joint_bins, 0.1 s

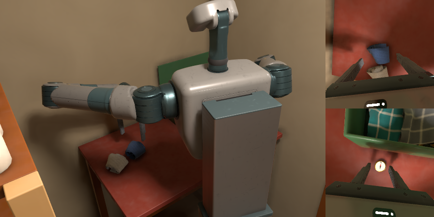R joints 74 32 -103 107 -121 71 67, 575 -119 43, 19 2 -98, 28 -96 3, 68. L joints 86 55 -108 123 -104 73 24, 484 280 117, 0 0 -100, -72 -69 0, 126. Torso joints 795. Base. Camera -761 368 980, 85 -18 -50, -25 -97 -7

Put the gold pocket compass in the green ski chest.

127 128 128 127 127 127 128 130 128 128 128 128 128 128 128 252 128 128 128 128
